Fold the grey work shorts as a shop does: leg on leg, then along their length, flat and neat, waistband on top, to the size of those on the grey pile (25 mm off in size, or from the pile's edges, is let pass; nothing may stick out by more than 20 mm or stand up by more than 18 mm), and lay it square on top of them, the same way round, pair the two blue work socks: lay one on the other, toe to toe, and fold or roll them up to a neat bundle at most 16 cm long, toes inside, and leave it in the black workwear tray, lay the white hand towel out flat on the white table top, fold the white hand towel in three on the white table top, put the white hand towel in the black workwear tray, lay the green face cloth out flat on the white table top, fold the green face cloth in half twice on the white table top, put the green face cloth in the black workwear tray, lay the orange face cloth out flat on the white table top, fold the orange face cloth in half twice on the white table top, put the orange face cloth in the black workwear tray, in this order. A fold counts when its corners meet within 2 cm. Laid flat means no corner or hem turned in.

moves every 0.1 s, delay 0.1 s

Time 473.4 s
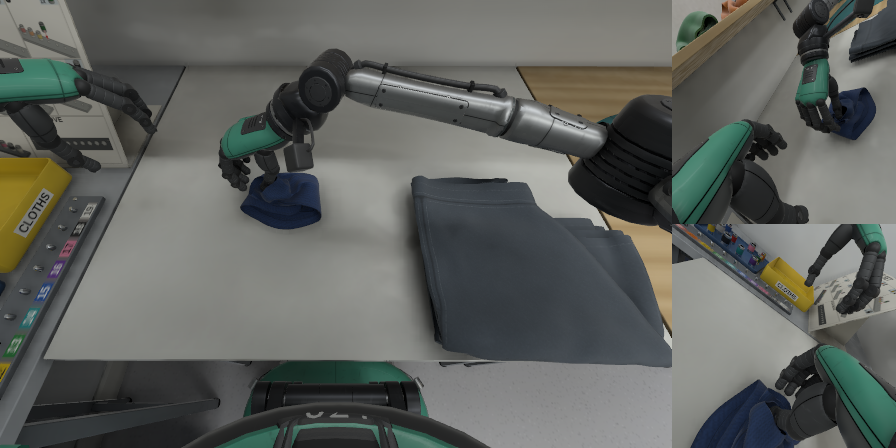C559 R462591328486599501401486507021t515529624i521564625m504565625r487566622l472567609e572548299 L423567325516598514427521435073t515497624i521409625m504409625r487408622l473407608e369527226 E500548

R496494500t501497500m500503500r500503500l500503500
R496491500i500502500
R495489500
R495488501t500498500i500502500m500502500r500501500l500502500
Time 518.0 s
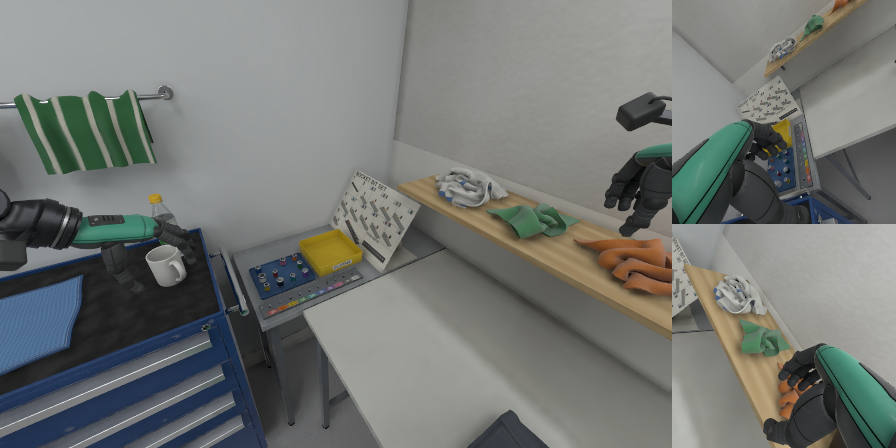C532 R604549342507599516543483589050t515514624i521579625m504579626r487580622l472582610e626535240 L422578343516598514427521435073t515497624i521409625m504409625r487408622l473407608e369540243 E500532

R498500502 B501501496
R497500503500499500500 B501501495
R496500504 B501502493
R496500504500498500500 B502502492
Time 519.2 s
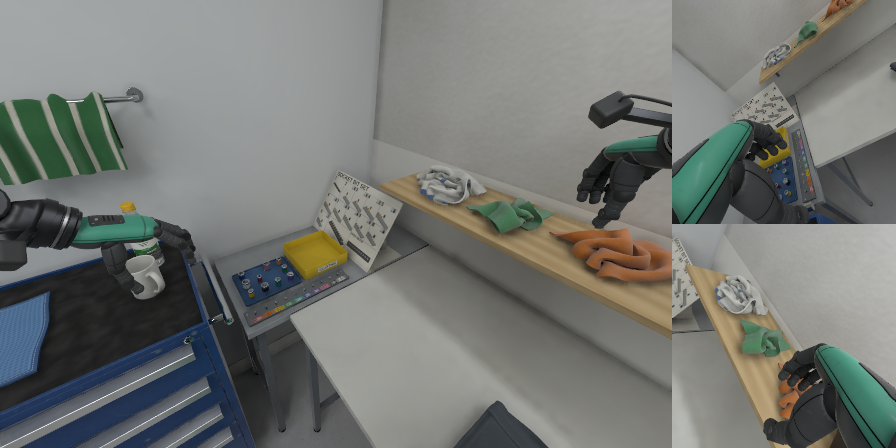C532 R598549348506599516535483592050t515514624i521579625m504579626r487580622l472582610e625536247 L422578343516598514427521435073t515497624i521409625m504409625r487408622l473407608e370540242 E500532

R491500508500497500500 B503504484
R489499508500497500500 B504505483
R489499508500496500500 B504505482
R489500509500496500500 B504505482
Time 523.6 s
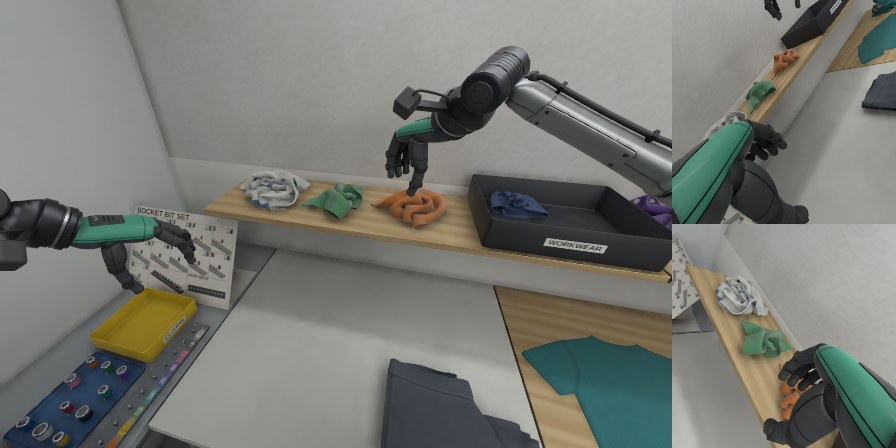C532 R528549374494599516467483593050t515514624i521579625m504579626r487580622l472582610e599538292 L422578343516598514427521435073t515497624i521409625m504409625r487408622l473407608e370540242 E500532

R492500500 B503503489
R493500500500498500500 B502503490
R494500499500498500500e499496501 B502502491
R495499499500498500500 B502502492
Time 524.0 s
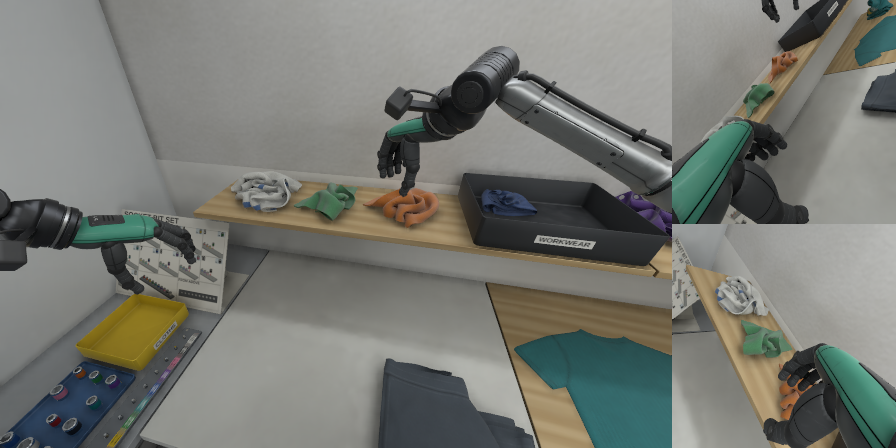C532 R525549374494599516463483591050t515514624i521579625m504579626r487580622l472582610e597538293 L422578343516598514427521435073t515497624i521409625m504409625r487408622l473407608e370540242 E500532

R496498499 B501502493
R496500500500499501500 B501501494
R496500499 B501501495
R498500500500499500500 B501501496
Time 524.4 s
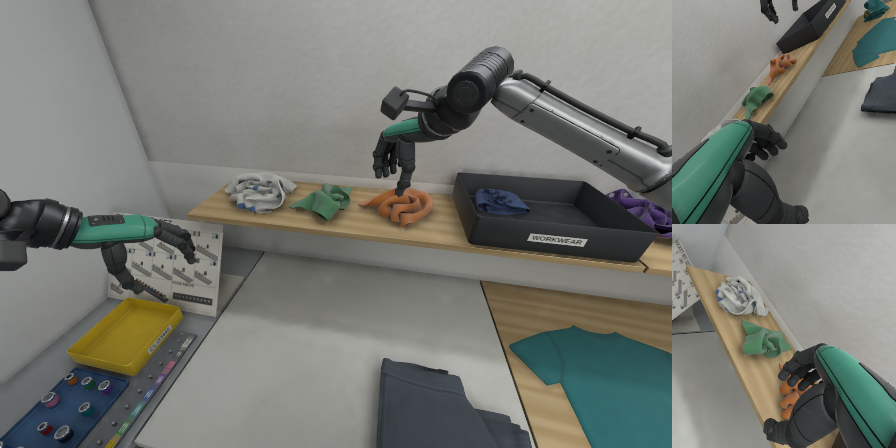C531 R523549374493599516462483591050t515514624i521579625m504579626r487580622l472582610e596537293 L422578343516598514427521435073t515497624i521409625m504409625r487408622l473407608e370540243 E500532

R498500500
B500500499
R502499499
R504499498 B501501499
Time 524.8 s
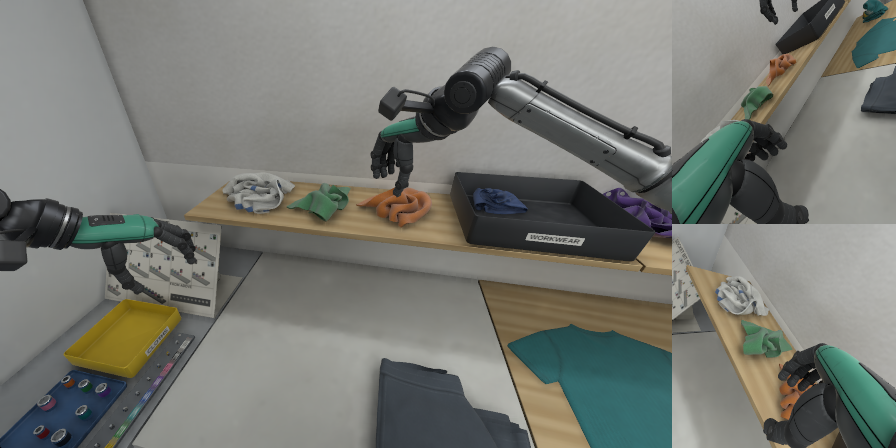C532 R522549374493599516461483591050t515514624i521579625m504579626r487580622l472582610e596537293 L422578343516598514427521435073t515497624i521409625m504409625r487408622l473407608e369540243 E500532

B502503498
R500500499 B502504496
R499500499500499500500 B503505495
R500500498 B504506494
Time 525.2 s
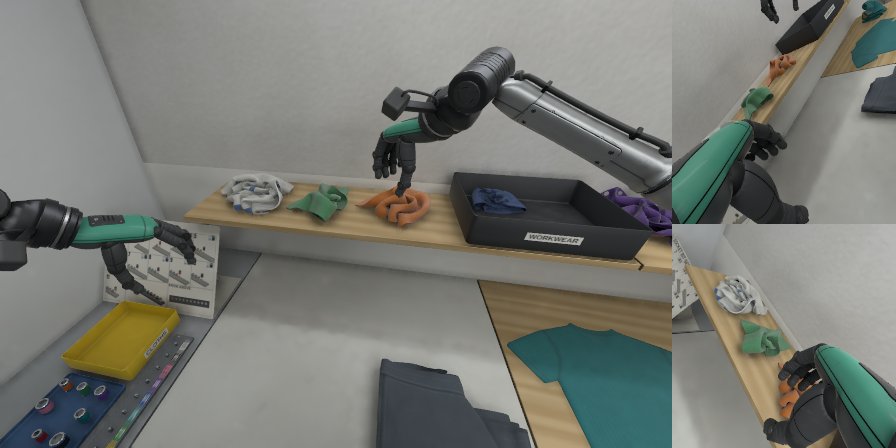C532 R523549373493599516461483590050t515514624i521579625m504579626r487580622l472582610e597537293 L422578343516598514427521435073t515497624i521409625m504409625r487408622l473407608e369540243 E500532

R500500497500499500500 B505508492
R500500496500498500500 B505509491
R500499496500498500500 B506510490
R500499496500498500500 B506511490
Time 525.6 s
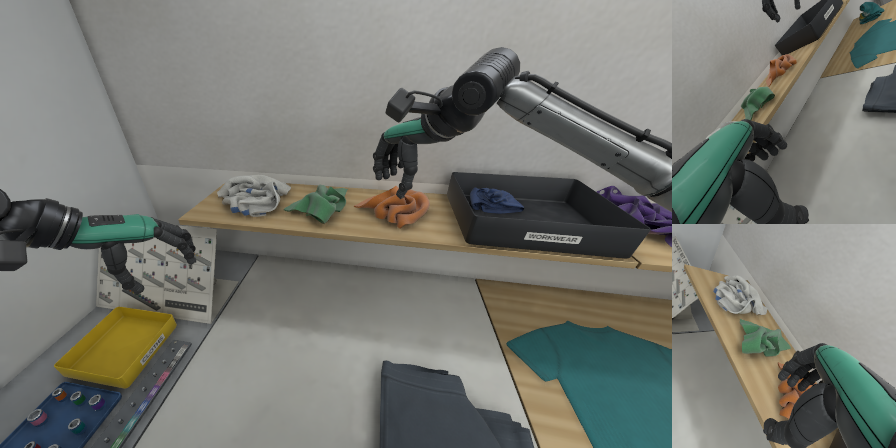C532 R523549372493598516459483589050t515514624i521579625m504579626r487580622l472582610e598538292 L422578343516598514427521435073t515497624i521409625m504409625r487408622l473407608e370540242 E500532

R501500496500497500500 B507512489
R500500495 B507512488
R501500495500498500500 B508513487
R501500494499497500500 B508514487
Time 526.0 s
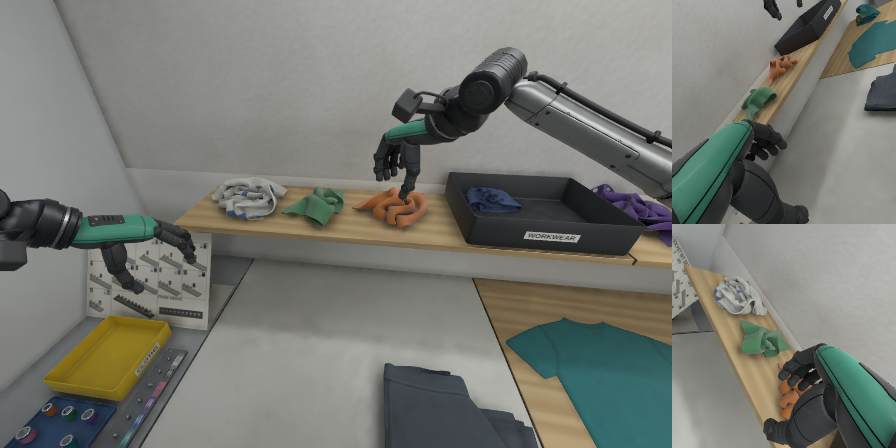C532 R523549370492598516456482588050t515514624i521579625m504579626r487580622l472582610e599538291 L422578343516598514427521435073t515497624i521409625m504409625r487408622l473407608e370540242 E500532

R501500494499497500500 B509514486
R501500495500497500500 B509514486
R501500495500497500500 B508514486
R501500495500497500500 B508514487
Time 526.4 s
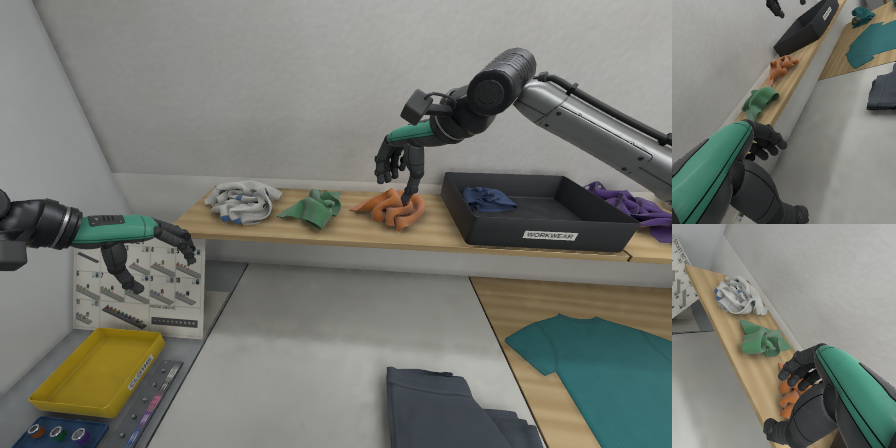C532 R524549367492599515452483586050t515514624i521579625m504579626r487580622l472582610e601539290 L422578343516598514427521435073t515497624i521409625m504409625r487408622l473407608e370540242 E500532

R502499493500497500500 B508514487
R502499494 B508513487
R501500495500498500500 B508513487
R502500496500497500500 B508512488
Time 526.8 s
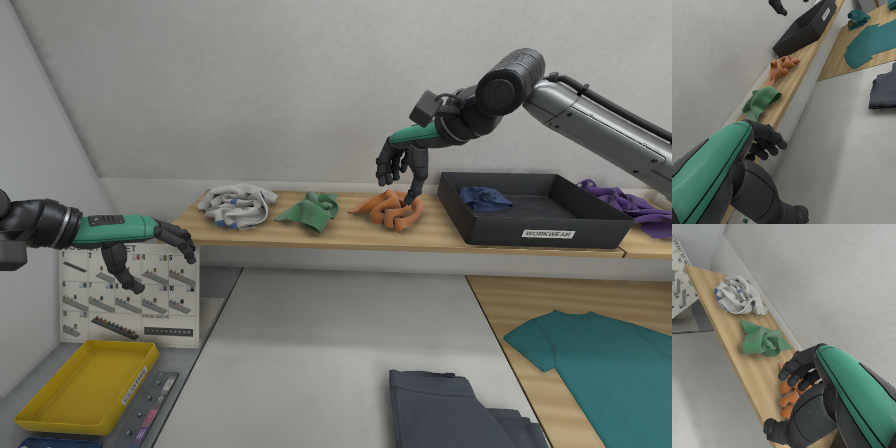C531 R524549365491599515449483584050t515514624i521579625m504579626r487580622l472582610e603539289 L422578343516598514427522435073t515497624i521409625m504409625r487408622l473407608e370540242 E500532

R502500496 B507512489
R501499496500498500500 B506511490
R501499495500498500500 B505510490
R501499495500498500500 B505508492
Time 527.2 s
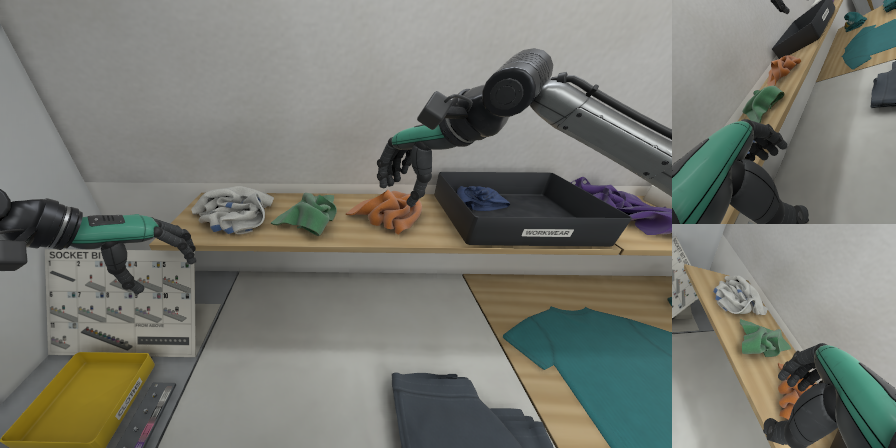C532 R525549363491599514446483582050t515514624i521579625m504579626r487580622l472582610e604539287 L422578343516598514427521435073t515497624i521409625m504409625r487408622l473407608e370540242 E500532

R502500496 B504507493
R502500498500499500500 B504506494
B503505495
R501500499500499500500 B502503497
